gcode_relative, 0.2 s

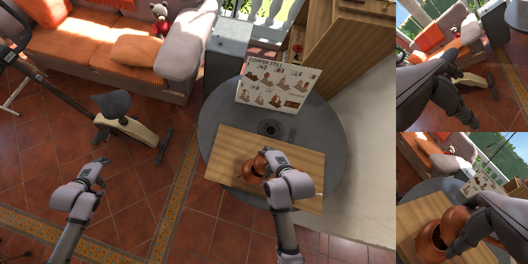R 338 -296 1041, 0 -1 -100, 100 -1 0, 91, tips 15 -9 124, 25 98 126, 5 97 125, -15 94 121, -38 93 108. L 339 411 985, 0 0 -100, -100 0 0, 96, tips 15 12 123, 26 -105 124, 5 -106 125, -16 -106 122, -40 -102 103. Base. Camera 216 -3 1777, 36 -2 -93, -5 -100 0

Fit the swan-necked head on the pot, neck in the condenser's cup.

T1 G91 G1 X-9.7 Y3.3 Z-9.9 A0.0 B0.0 C0.0 S76.4
